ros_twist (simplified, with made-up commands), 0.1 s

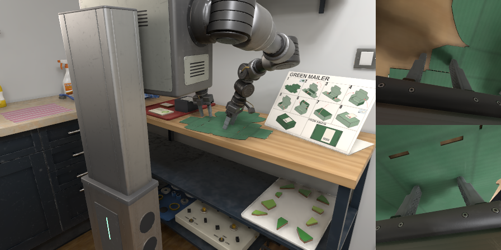R 564 -24 17, 0 35 -94, -100 -1 0, 72. L 654 165 18, 21 -9 -97, 1 -100 9, 46. Base. Camera -509 -540 429, 77 55 -33, 58 -82 -3

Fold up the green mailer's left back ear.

right_twist: {linear: {x: 0.000, y: 0.000, z: 0.000}, angular: {x: 0.00, y: 0.00, z: 0.00}}
right_gripper: {position: 0.072}
left_twist: {linear: {x: 0.000, y: -0.038, z: 0.005}, angular: {x: 0.00, y: 0.00, z: 0.00}}
left_gripper: {position: 0.046}
cmd_vel: {linear: {x: 0.000, y: 0.000}, angular: {z: 0.00}}
